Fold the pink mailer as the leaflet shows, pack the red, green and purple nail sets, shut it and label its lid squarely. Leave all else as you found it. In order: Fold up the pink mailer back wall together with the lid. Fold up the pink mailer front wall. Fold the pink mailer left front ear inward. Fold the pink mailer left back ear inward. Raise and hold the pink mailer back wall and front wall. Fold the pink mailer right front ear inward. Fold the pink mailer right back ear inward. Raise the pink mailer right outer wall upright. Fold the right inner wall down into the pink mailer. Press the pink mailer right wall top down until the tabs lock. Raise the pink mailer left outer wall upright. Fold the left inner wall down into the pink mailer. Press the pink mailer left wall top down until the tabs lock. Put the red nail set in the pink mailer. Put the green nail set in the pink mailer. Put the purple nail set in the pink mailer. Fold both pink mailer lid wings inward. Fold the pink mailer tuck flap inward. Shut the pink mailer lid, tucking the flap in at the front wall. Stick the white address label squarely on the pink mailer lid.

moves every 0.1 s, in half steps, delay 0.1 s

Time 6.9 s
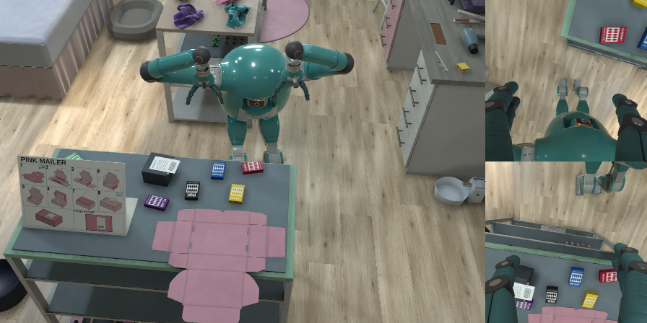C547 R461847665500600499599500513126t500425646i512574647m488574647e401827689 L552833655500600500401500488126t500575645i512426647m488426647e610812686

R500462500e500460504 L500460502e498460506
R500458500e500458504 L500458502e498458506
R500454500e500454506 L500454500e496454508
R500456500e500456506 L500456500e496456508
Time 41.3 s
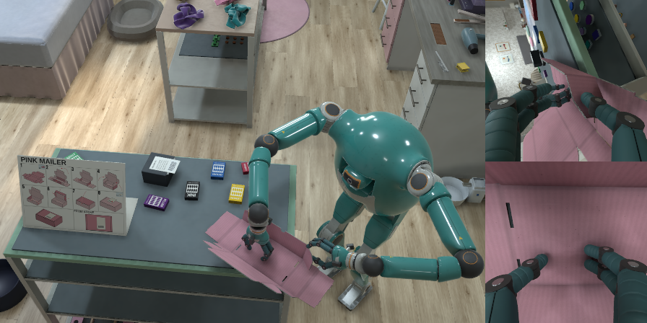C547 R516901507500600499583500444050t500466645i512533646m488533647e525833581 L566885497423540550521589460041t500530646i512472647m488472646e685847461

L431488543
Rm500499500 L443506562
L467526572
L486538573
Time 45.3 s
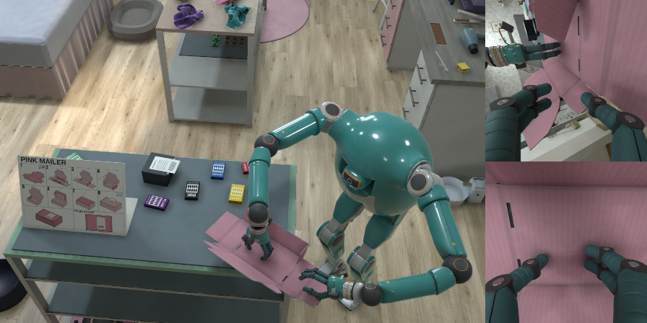C547 R516901507500600499583500444050t500466645i512533646m488533647e525833581 L557888465416537539523591465040t500529646i512472647m488472646e679856462

L436510455
L438506480
L459498520
L485490553
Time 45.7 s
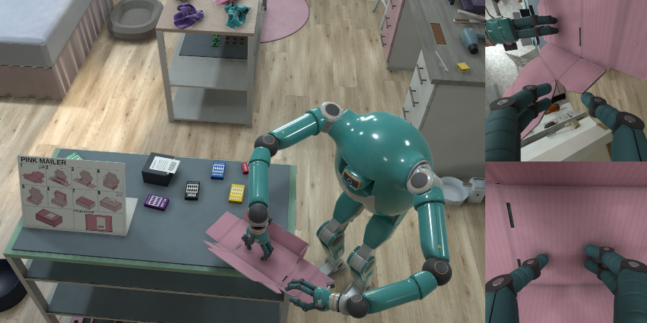C547 R516901507500600499583500444050t500466645i512533646m488533646e525833581 L545889458416537539523591465040t500530646i512472647m488472646e664860462

R499526504 L502478568
L502470571
L480470568
L454478561
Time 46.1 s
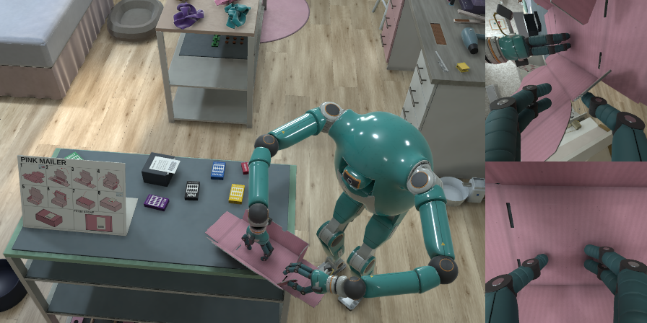C547 R516901507500600499583500444050t500466645i512533646m488533646e525833581 L544884472415537538524590464041t500530646i512472647m488472646e667855461

L432496547t500498499
L423514531
L422532507t500498499
L431540488
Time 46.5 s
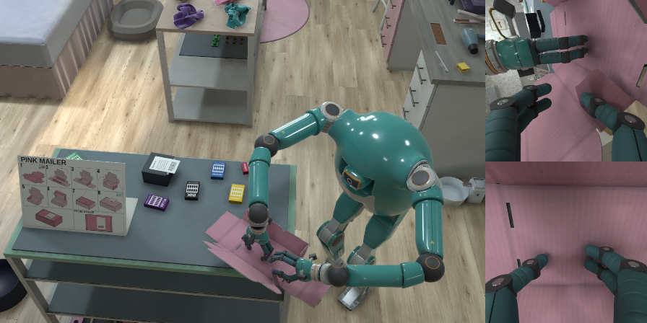C547 R516901507500600499583500444050t500466645i512533646m488533646e525833581 L530884481416537539523590464039t500529645i512472647m488472646e656854461

L458528487
L490508496
L527482505t500501501
L556464509e562472480
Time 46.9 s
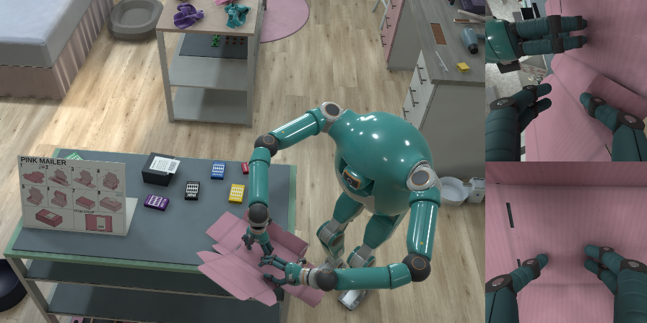C547 R516901507500600499583500444050t500466645i512533646m488533646e525833581 L524887480416537539523590464039t500528645i512472647m488472646e647858464

L573468492
L570484468499500502500
L534512431485500511500
L494540407474502520500
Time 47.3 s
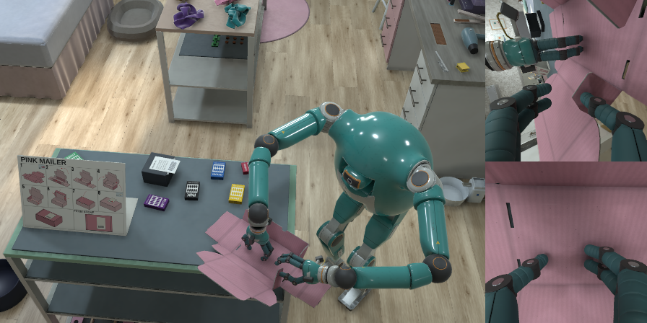C547 R516901507500600499583500444050t500466645i512533646m488533646e525833581 L539882476415537537522590462040t500529646i512472647m488472646e662854461

L474558424481502515500
L463560460
Ri500499501 L451536502
L447508531
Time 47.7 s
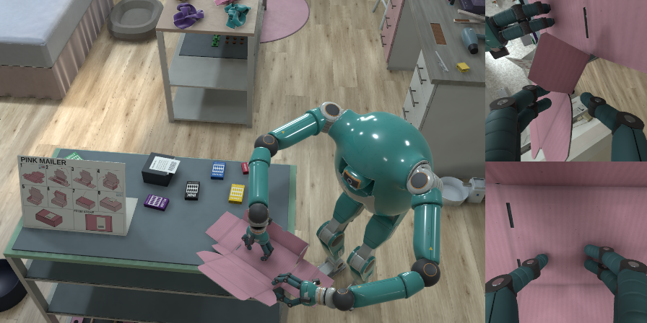C547 R516901507500600499583500444050t500466645i512533646m488533646e525833581 L533893463412533534514587453040t500529646i512472647m488472646e657866464

L468482536
Rt500497502 L492468530
L510464525
L516472524
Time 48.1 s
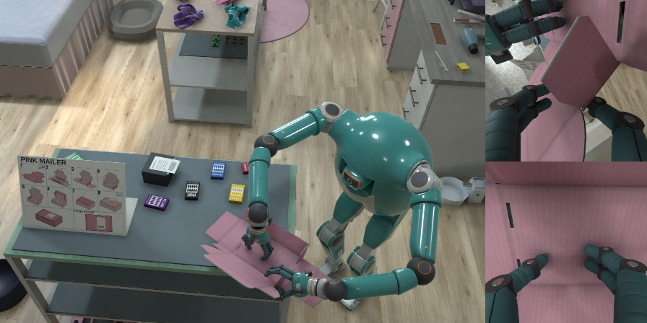C547 R516901507500600499583499444050t500466646i512533647m488533646e525833581 L528888470412533534514587452040t500529646i512472647m488472646e652864464

L506490508
L499508486
Rt500497501 L514520459
L533524444
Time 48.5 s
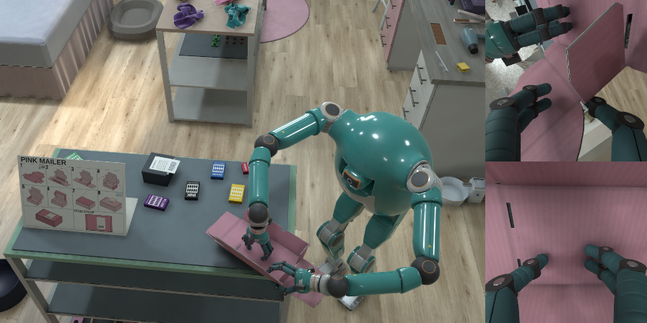C547 R516901507500600499583500444050t500466646i512533647m488533646e525833581 L530886471412533534514587452040t500529646i512472647m488472646e655861463

Ri500499500 L527516460
L509508484
hold
hold
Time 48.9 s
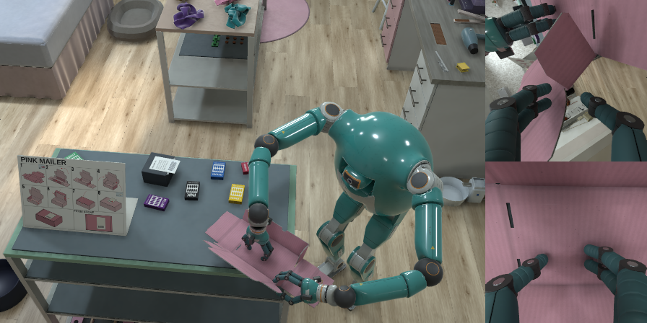C547 R516901507500600499583500444050t500466646i512533647m488533646e525833581 L535889464412533534514587452040t500529646i512472647m488472646e658864463

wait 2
Rt500498500i500500499
hold
L497502497
hold
Ri500499501
hold
Rt500503500i500497500m500497500 L503504500514496491500t500508500i500492500m500492500
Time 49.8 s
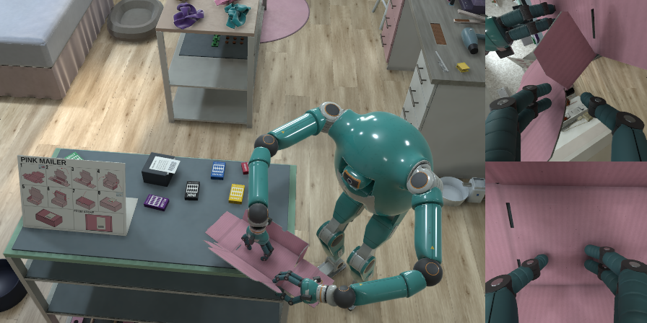C547 R516901507500600499583499444050t500466645i512533646m488533646e525833581 L535889464412533534514587452040t500529646i512472647m488472646e658864463

Rt500507500i500495500m500495500 L514504499539490473500t500517500i500484500m500484500
Rt500508499i500494499m500494499 L524502497555488461500t500519500i500481500m500481500
L527504497561488458500
Rt500505500i500496500m500497500 L525506498562486456500m500493500
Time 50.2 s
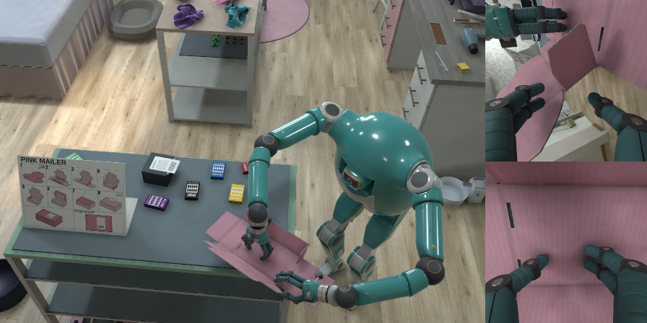C547 R516901507500600499583499444047t500468645i512532646m488531646e525834581 L538889464416539538531592476066t500543646i512459647m488459647e659859462

Rt500502501i500499501m500500501 L525506498561486458500
Rt500501501m500501501 L527504497561486458500
Rt500500501i500501501m500502501 L527506497561486458500
L525506498562486459500
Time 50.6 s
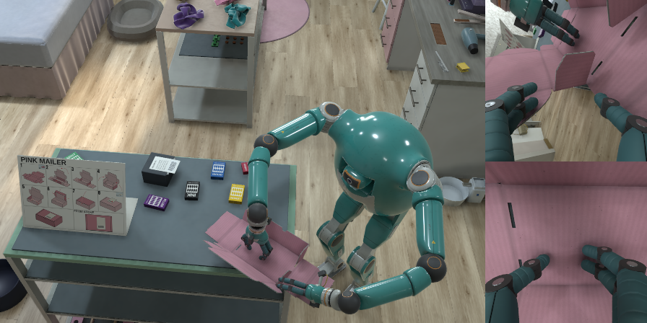C547 R516901507500600499583499444044t500468644i512530646m488528646e525834581 L544890464425544549559578521079t500549646i512452647m488452647e657853461

Rt500500501m500503501 L525506498564486457500
Rt500499501 L524506503561488458500
Ri500502501 L525508508561488458500
Rm500504501 L522510530554488462500
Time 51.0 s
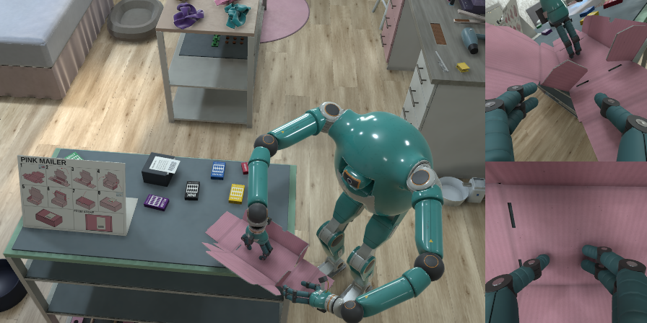C547 R516901507500600499583499444044t500468644i512530646m488528646e525834581 L551891464433541562574537556079t500549646i512452647m488452647e655852461

L514512560541490472500
L507512559526494483500e521494497
L501508530e507492498
L498502506
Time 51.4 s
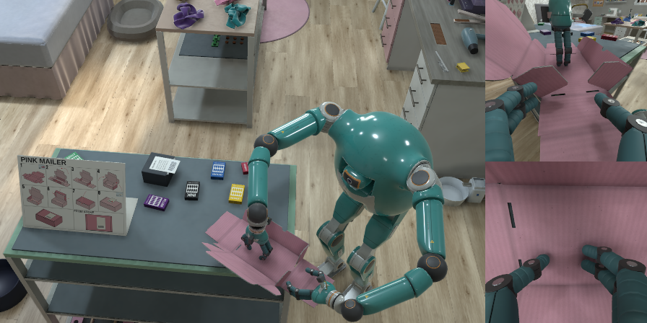C547 R516901507500600499583499444044t500468644i512530646m488529646e525833581 L554893475437535569574501567079t500549646i512452647m488452647e658852461

hold
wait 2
Lm500499500
Lt500509500i500491500m500491500
Lt500527496i500473497m500473497
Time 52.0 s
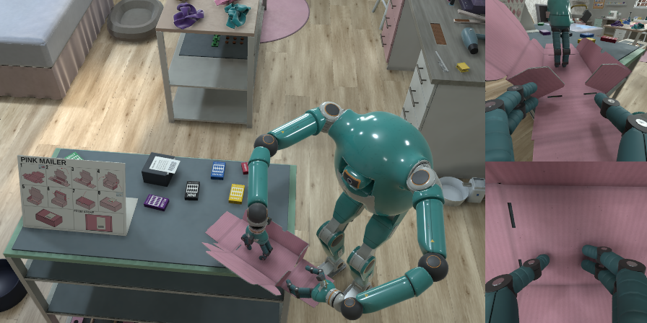C547 R516901507500600499583499444044t500468644i512530646m488529646e525833581 L554893475437534569574500567079t500549646i512452647m488452647e658852461

Lt500541488i500458489m500459489
Lt500543481i500459484m500459484
Lt500528484i500471484m500471485
Lt500515489i500484489m500483489
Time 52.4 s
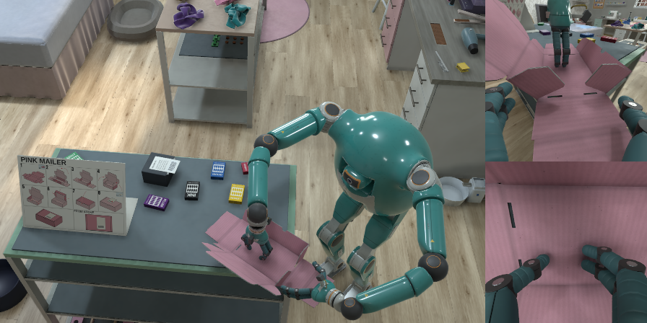C547 R516901507500600499583499444044t500468644i512530646m488529646e525833581 L554893475437534569574500567126t500587637i512414639m488415639e658852461

hold
hold
Lm500497498
L496504499i500497498
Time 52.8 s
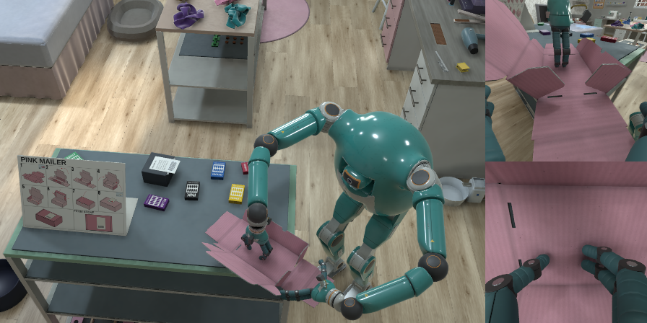C547 R516901507500600499583499444044t500468644i512530646m488529646e525833581 L554893475437534569574500567126t500601626i512401631m488400630e658852461

L486516507501502498500
L474528514501506498500e464506508
L467532519500506500500e458508508
L465526522499504502500
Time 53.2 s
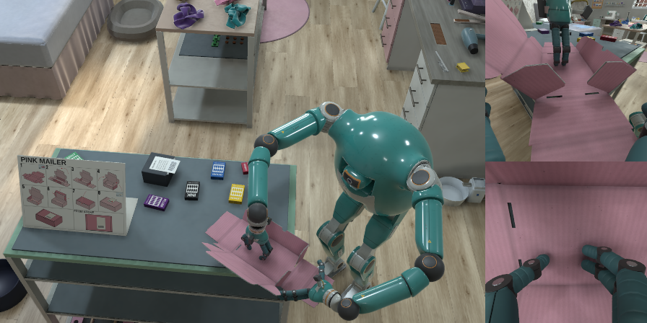C547 R516901507500600499583499444044t500468644i512530646m488529646e525833581 L552896477438534571575499566126t500602625i512398628m488397628e654853461

L468520528500502500500
L472508532
L494504537e504490498
L514502539e524480491
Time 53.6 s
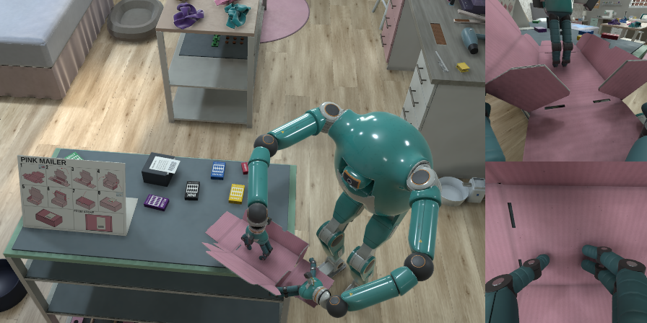C547 R516901507500600499583499444044t500468644i512530646m488529646e525834581 L545900483440534572577500564126t500602625i512397628m488397628e648855463

L514502539500492500500e530476489
L503506540500482500500e529478491
L488502532500474500500i500501501e522480493
L479504527500472500500e514486496
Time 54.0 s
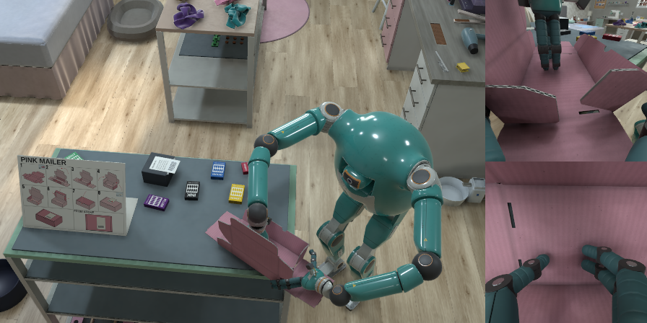C547 R516901507500600499583499444044t500468645i512530646m488529646e525833581 L547900491434534567571500570126t500602626i512397628m488397628e654850461

L484504518500484500500i500502502e501494498
Li500503503
L492502509501502498500i500504503
L492502509i500505504
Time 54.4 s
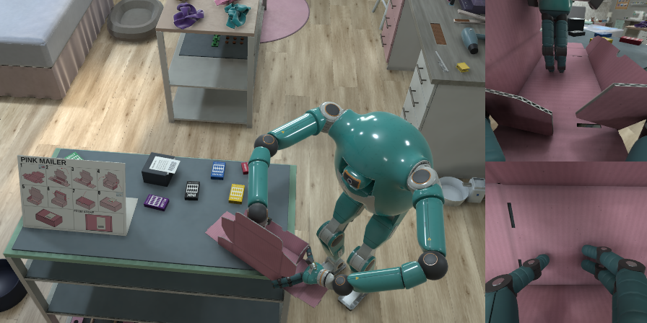C547 R516901507500600499583499444044t500468645i512530646m488529646e525833581 L545900494425534557561501579126t500602625i512394626m488397628e657848460

Li500506504
Li500505503
Li500504503
L494502510i500501501m500506504
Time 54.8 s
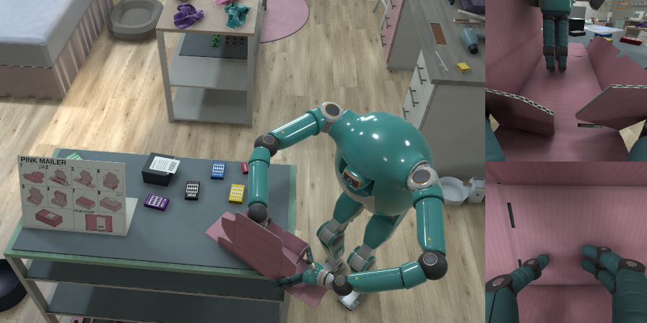C547 R516901507500600499583499444044t500468645i512529646m488529646e525833581 L545900493425534557560501580126t500602625i512399629m488397628e657848460

L495500506i500499500
L496496502501502498500m500506503
L495494496503502497500i500501501m500505503e492486501
L497492492t500497503i500505504m500500501e487482499
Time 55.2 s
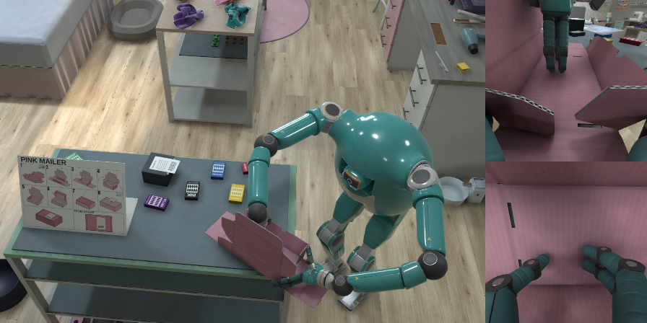C547 R516901507500600499583499444044t500468645i512530646m488529646e525833581 L545900493425534557561500579126t500602625i512396627m488403632e657848460

L496492489501502498500t500495504i500506505e492482501
R502516501 L498494485i500504503m500502501e494486500
R501480498500504497500 L498492485501500498500e494484500
R503438497500506497500 L501494487503500497500m500503502e496488499
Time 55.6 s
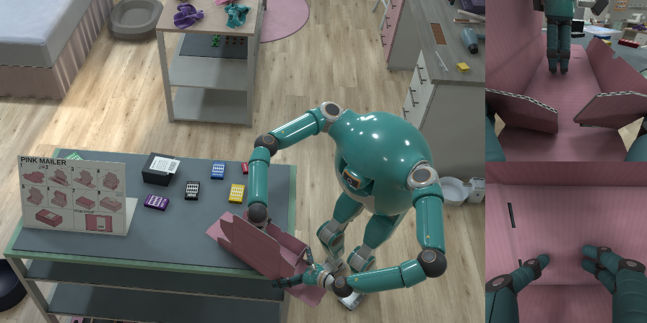C547 R516901507500600499583499444044t500468645i512530646m488529646e525833581 L545898491426534558562498579126t500599628i512400631m488404633e655844461

R501402496498506499500t500498500i500502500m500502500e508446499 Lt500497502i500502501m500502501e498492499
R502404501497506497500e505446507 L501500498m500502501
R502418525488504489500t500499500 Li500503502
R501442554477500477500 Lt500498502i500503502m500502501
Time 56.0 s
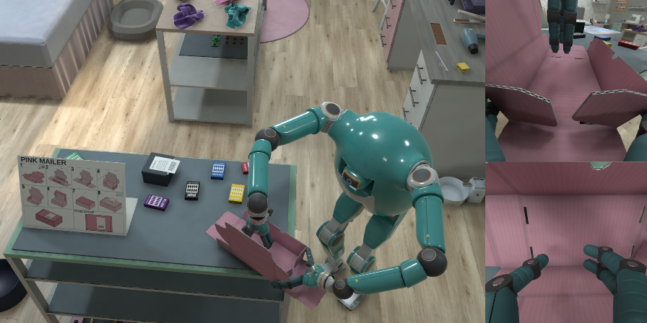C547 R516884506502600498580497440049t500466645i512532647m488532647e526824582 L545897489427534559561497579126t500597629i512401631m488408635e655843460

R499470577468498470500 Lt500497503i500503503m500503502
R503490588464496466500 Lt500496503i500505503m500504502
R506500593461494466500 L502502501t500495504i500505504m500505503
R506502593459494464500e474534655 L503502503t500495504i500506504m500506503e497492500
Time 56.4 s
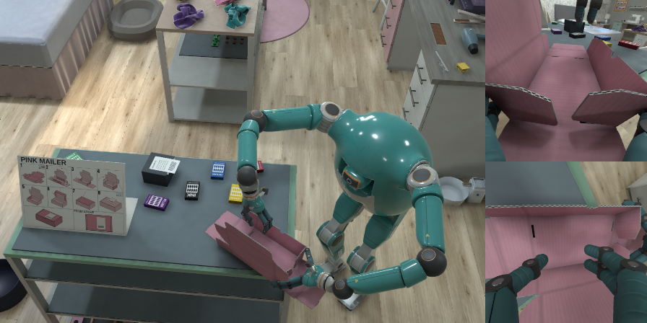C547 R517876521521595477577469445050t500466645i512533647m488533647e513824609 L545897489427534559561497579126t500596631i512403632m488409636e655843460

R503502593461494463500 L503502505t500495504m500506503e497490500
R502504589461494463500 L503500505t500495504i500505503m500508504e500492500
R497510582461494463500 L503502505t500494503i500505502m500508504e500496500
R485518569462494467500 L505502504t500494504i500506503m500509505
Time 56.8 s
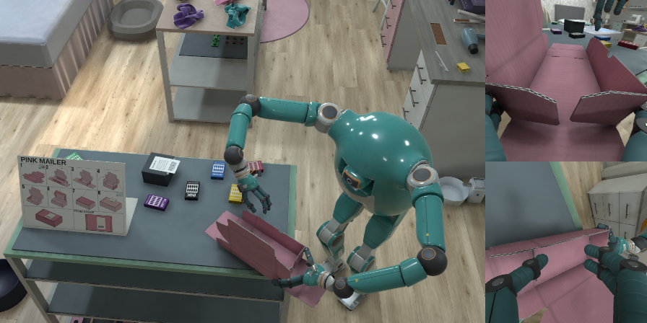C547 R519876540545576452567436462050t500466645i512533647m488533647e510831640 L546897490427534558561497579126t500592634i512407635m488413638e655841460

R468544533471496475500 Lt500492505i500507503m500512506
R462562504479496482500 Li500510505
R476544495 Lt500493504i500509505m500511506
R491514498 Lt500493504i500508504m500511505
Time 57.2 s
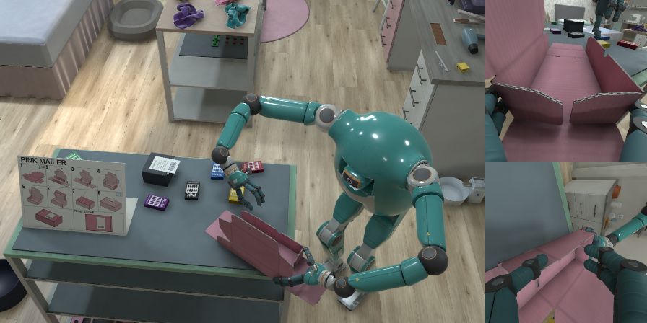C547 R514883548559553440553418480050t500466645i512533647m488533647e512842650 L546897491427535558561497579126t500587637i512415639m488419641e655841460

R500502500500500500500 Lt500493504i500506503m500511505
Lt500492504i500506503m500511505
Li500506503m500512505
R495504496 Li500507503
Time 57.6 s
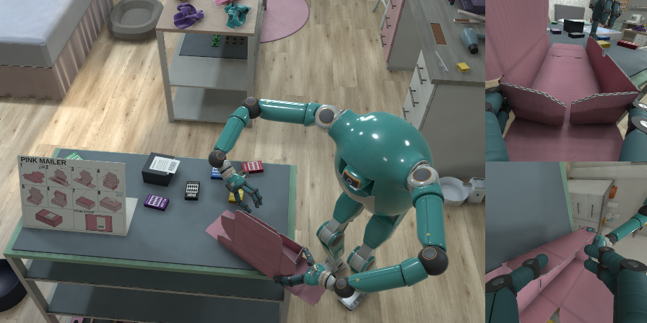C547 R513885548560551439553417482050t500466645i512533647m488533647e512844649 L546897491427535558561497579126t500586638i512421642m488421643e655841460

R476512487 Lt500487507i500512506m500517507
R460520476 Li500513506
R463514454497498495500e493546435 Lm500516506
R477506435492496491500e498560421
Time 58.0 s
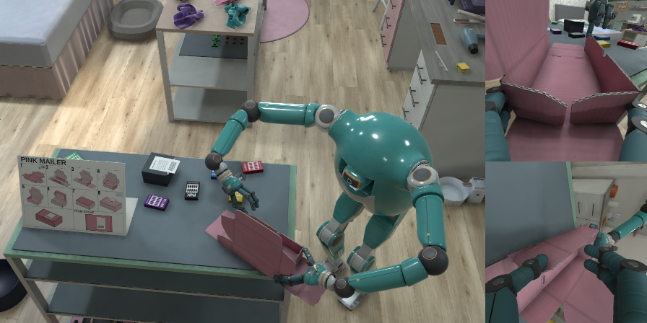C547 R508887545561551439552417482050t500466645i512533647m488533647e511847645 L546897490426535558561497579126t500586639i512423644m488422644e655841460

R499502428489496488500e502554425
R520500432489498488500 Li500513505m500514505
R542500443492500491500
R559498453t500500501
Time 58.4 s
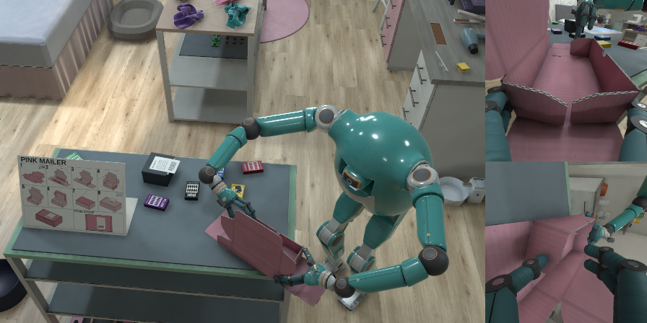C547 R507888532566542438546412488050t500466645i512533647m488533647e511857629 L546897490426535558561497580126t500586639i512423644m488422644e656841460

R576500471497498497500 Li500515505m500513505
R574502491
R543500503e500498521
R509500502t500501500
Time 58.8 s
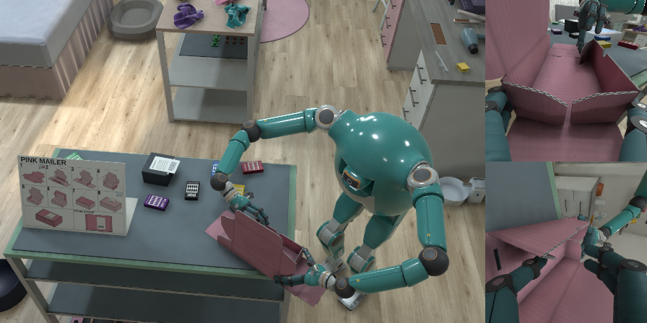C547 R521888525567540437544411490051t500465646i512533647m488533647e511860631 L546897490426534558561497579126t500586639i512424644m488422644e655841460

R471500496t500501500
R446500498
R437500511
R437500527
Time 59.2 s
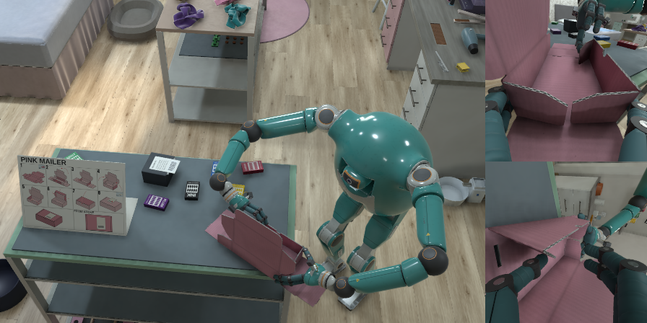C547 R517888525567540437544411490050t500466646i512533647m488533647e511859628 L546897490427534558561497579126t500587639i512424644m488422644e655841460

R449500543503502505500
R465500546508502509500
R484500531
hold
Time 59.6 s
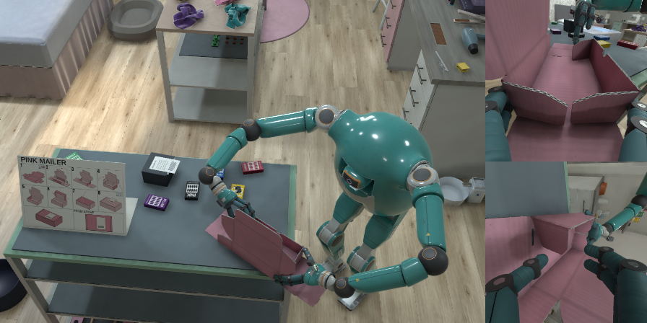C547 R506888533565544438547412487050t500466646i512533647m488533647e511858631 L546897490427535558561497579126t500587639i512424644m488422644e655841460

R500502500
hold
R491502498500502500500t500506500i500495500m500495500
R460504491500510503500
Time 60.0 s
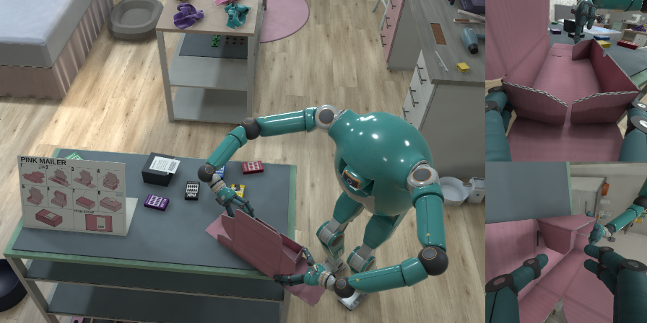C547 R505888535565544438547413487050t500466646i512533647m488533647e511857631 L546897490427535558561497579126t500587639i512424644m488422644e655841460

R428506485499516504500t500506500i500495500m500495500
R417508483498520506500t500506500i500495500m500495500
R418510479498522506500i500495500m500495500
R424508468495524506500t500503499i500499500m500498500
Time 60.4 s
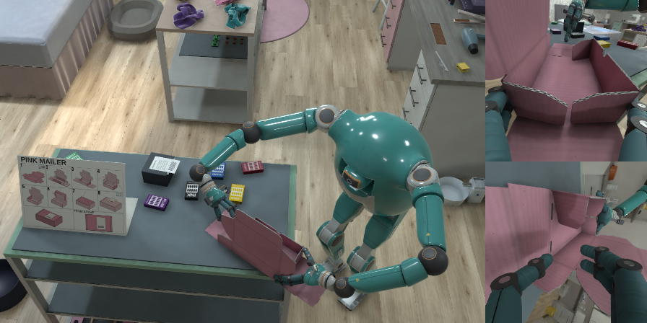C547 R490889531555546430548414482036t500474646i512527647m488527647e511858625 L546897490427535558561497579126t500587639i512424644m488422644e655841460

R436506458491526508500t500507498i500495499m500495499
R453504448488528508500t500501500i500498500m500498500
R475502446485524502500t500499500
R509502463481510489500
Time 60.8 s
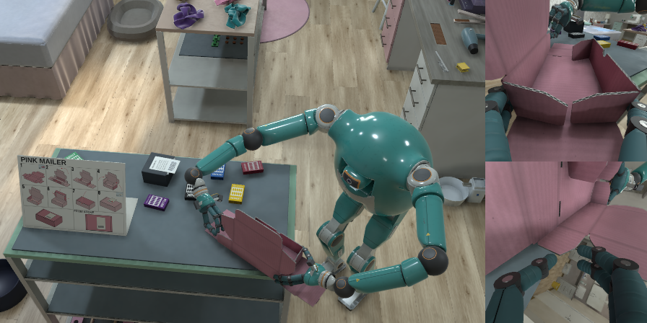C547 R478890521539542418548415479028t500478645i512523646m488523646e512859617 L546897490427535558561497579126t500587639i512424644m488422644e655841460

R536502486482494481500
R549502514492480482500
R557500529502472489500
R565498523511470494500
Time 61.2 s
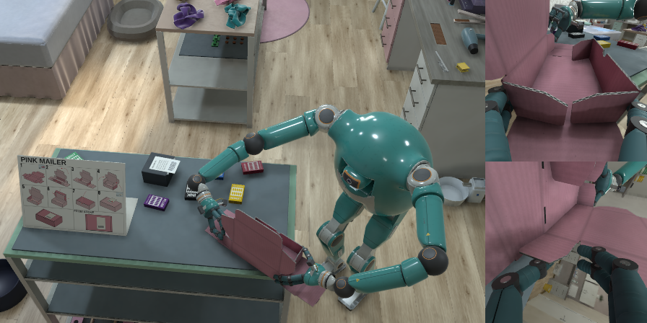C547 R486890520549530418539408490031t500476645i512523647m488523647e514864616 L546897490427535558561497579126t500587639i512424644m488422644e655841460

R573498505515474498500
R575500478511484502500 Lm500511504
R571502456507494504500
R561502431504498501500t500502500 L496502505t500486507
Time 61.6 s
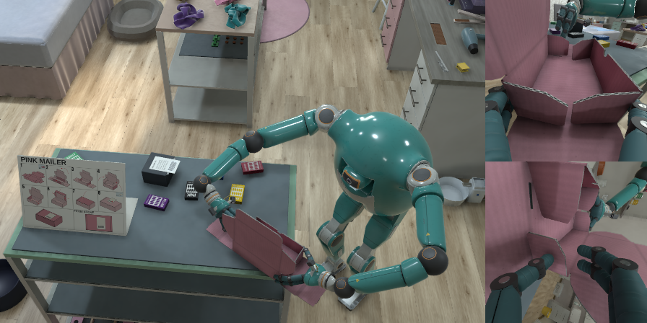C547 R500890520560537429541410487032t500474645i512523647m488523647e513864618 L547897490427535559562497578126t500588638i512424644m488423645e655841460

R543502421501498498500t500503501
R516500448
R501500490
R493500529t500501500
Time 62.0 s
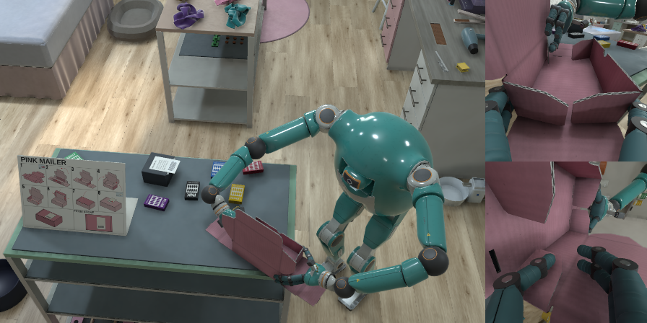C547 R507890508560538430541410486030t500477646i512523647m488523647e515865610 L547897490427534559561497579126t500588638i512425644m488423645e655841460

R486500552
R473502559e489494546
R457500555498500499500
R440500541494500495500t500499500
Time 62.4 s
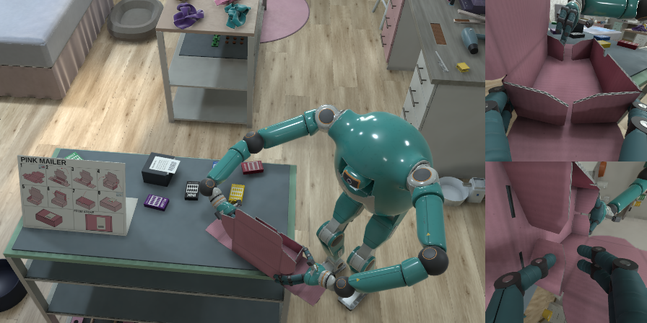C547 R503890518560538430541410487029t500477646i512523647m488523647e513865618 L546897491426535558561497579126t500588638i512425644m488423645e655841460

R441502525491500492500
R465500509492500493500
R490500502
hold
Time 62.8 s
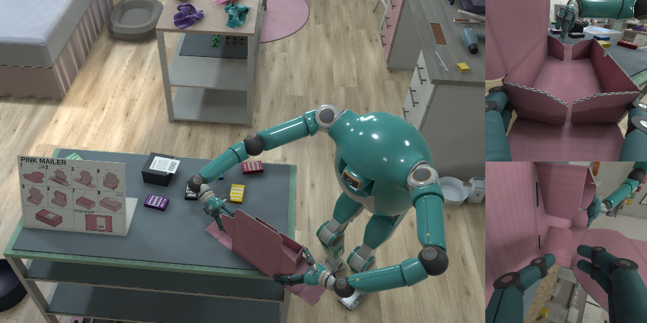C547 R493890523562531428537407491030t500476646i512523647m488523647e514864614 L546897491426535558561497579126t500588638i512425644m488423645e655841460

hold
R499490555531488501500t500495500i500504500m500504500
R496480605558478500500t500490500i500510500m500510500
R469470603553488515500 Lm500509503
